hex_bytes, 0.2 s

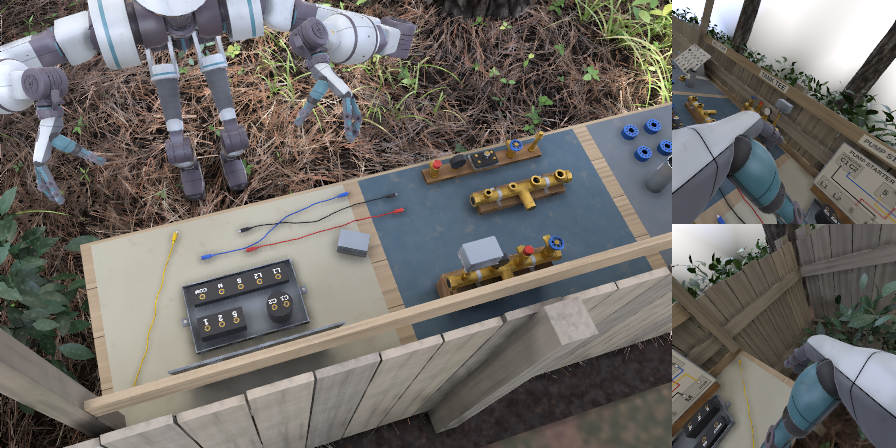R -582 1432 828, 65 63 -42, -68 24 -69, 119, tips 21 -14 152, 30 130 154, 6 130 155. L 55 1354 964, -25 49 -84, -94 6 32, 119, tips 21 13 152, 30 -130 154, 6 -130 154. Base. Camera 1701, 6 89 45, 100 -6 0

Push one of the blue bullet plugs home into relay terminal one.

8007C583285481282D000800800800800800800800800800800800800800800800000800800800800800800800800800800800800
